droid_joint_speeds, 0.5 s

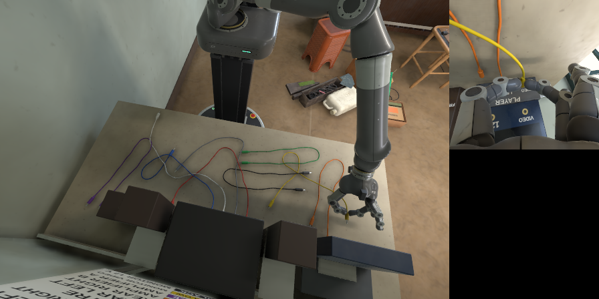R joints -70 75 -27 70 -11 16 -16, 601 577 67, 57 15 -81, 1 98 19, 4, tips 0 -17 158, 30 94 176, 0 10 161, -30 95 176. Torso joints 898. Base. Camera 817 158 863, -42 -10 -90, -22 98 0

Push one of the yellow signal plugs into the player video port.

[0.19, 0.27, 0.07, -0.49, -0.05, 0.17, -0.10, 1.00, 0.000, 0.007, -0.007, 0.000, 0.000, 0.000, 0.000, -0.010, -0.010, 0.000, 0.000, 0.000, 0.000, 0.000, 0.000, 0.000]
